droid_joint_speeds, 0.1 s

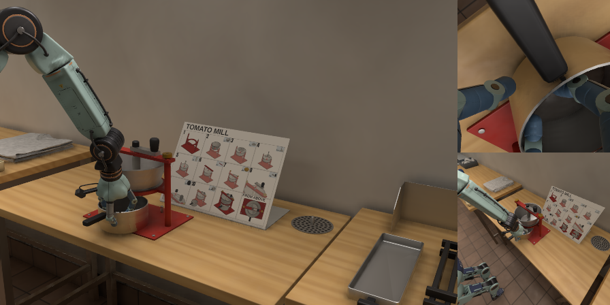R joints 22 36 108 48 25 -93, 488 -132 63, 27 18 -95, 83 45 32, 39, tips 0 -27 146, 23 13 147, -24 14 147. Torso joints 259. Base. Camera -403 -1048 616, 82 50 -27, 52 -85 3

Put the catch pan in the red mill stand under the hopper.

[0.01, -0.19, 0.04, -0.22, 0.11, 0.24, 0.73, 0.000, 0.000, 0.000, 0.012, 0.009, -0.010, 0.000, 0.000, 0.000, 0.000, 0.000, 0.000, 0.00]
